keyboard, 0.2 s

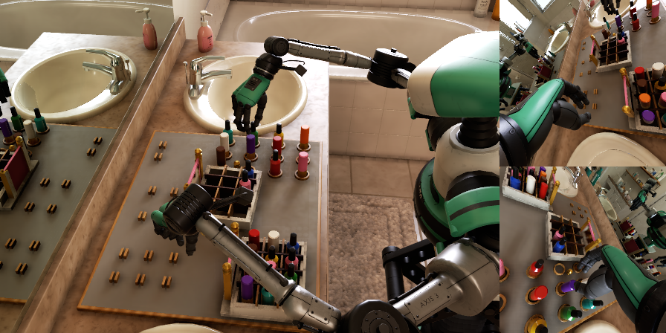R 0 837 1187, -4 100 -4, -67 -6 -74, 25, tips 14 27 124, 24 67 125, 6 67 125, -10 40 66, -22 39 59. L -125 768 696, 0 100 1, 39 1 -92, 14, tips 15 -32 124, 24 -61 125, 6 -61 126, -10 -40 66, -21 -40 59. Base. Camera 972, 0 64 77, 100 1 0

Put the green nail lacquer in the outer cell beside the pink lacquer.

R> d3 f3 w39 q3 L> x1
